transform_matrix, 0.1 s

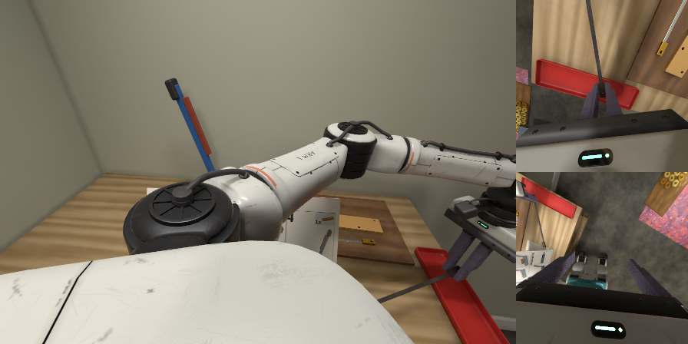R 435 -72 460, 0 0 -100, 0 -100 0, 128. L 588 327 98, 0 1 -100, -13 99 1, 16. Base. Head 80 32. Camera 87 88 566, 15 83 -53, 98 -18 0
right matrix: 1.000 0.000 0.000 0.435 0.000 -1.000 -0.001 -0.072 0.000 0.001 -1.000 0.460; gripper: 0.128
left matrix: -0.992 -0.129 -0.004 0.588 -0.129 0.992 0.008 0.327 0.002 0.009 -1.000 0.098; gripper: 0.016
base: 0.000 0.000 0.000
head: 1.389 0.560

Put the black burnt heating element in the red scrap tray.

right matrix: 1.000 0.000 0.000 0.435 0.000 -1.000 0.000 -0.072 0.000 0.000 -1.000 0.460
left matrix: -0.945 0.327 -0.003 0.590 0.327 0.945 0.001 0.278 0.003 0.000 -1.000 0.095; gripper: 0.000
